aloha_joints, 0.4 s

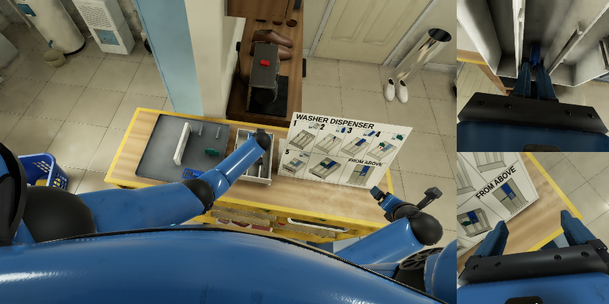R joints 55 -13 121 18 -74 153, 358 -498 190, 56 -28 -78, -46 -89 -2, 94. L joints -33 23 55 -23 -50 42, 608 -48 59, 56 -1 -83, 2 100 0, 14. Torso joints 845. Base. Head 9 63. Camera 92 10 906, 45 7 -89, 15 -99 0
[-0.576, 0.408, 0.953, -0.395, -0.880, 0.736, 0.15, 0.964, -0.226, 2.106, 0.321, -1.285, 2.667, 1.00, 0.845, 0.000, 0.000, 0.000, 0.153, 1.100]

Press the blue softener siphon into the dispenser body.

[-0.573, 0.381, 1.055, -0.369, -0.947, 0.691, 0.15, 0.966, -0.227, 2.108, 0.323, -1.285, 2.666, 1.00, 0.845, 0.000, 0.000, 0.000, 0.152, 1.100]
